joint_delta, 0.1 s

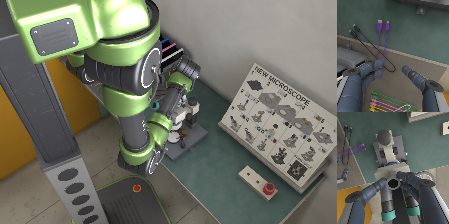R joints -39 -5 108 32 -81 124, 351 63 994, 2 -2 -100, 10 -100 2, 21, tips 0 -21 144, 12 17 146, -12 19 146. L joints 20 -9 86 1 -106 2, 340 314 826, 17 7 -98, -91 -37 -18, 38, tips 0 28 146, 12 -27 146, -12 -27 147. Torso joints 809. Base. Camera -59 -692 1991, 28 56 -78, 89 -45 0

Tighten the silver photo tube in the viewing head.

R451460537313658841485t500509497i500492497m500492498 L500501499500500500499t500500500i500500500m500500500 B500500500
